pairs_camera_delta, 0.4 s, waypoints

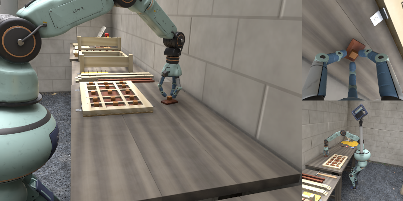R 91 -31 1196, -4 95 32, -60 -27 75, 34, tips 0 -25 146, 22 13 146, -22 12 147. Base. Camera 388, 4 -95 -32

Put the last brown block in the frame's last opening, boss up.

position x=-1 y=+15 z=+4 rotation rx=+0.1 ry=+0.1 rz=-0.1 grip=-17 thumb thumb_x=+0 thumb_y=+8 thumb_z=-2 index index_x=-10 index_y=-7 index_z=-3 middle middle_x=+10 middle_y=-6 middle_z=-3 | base forward=+0 left=+0 turn_left=+0.0
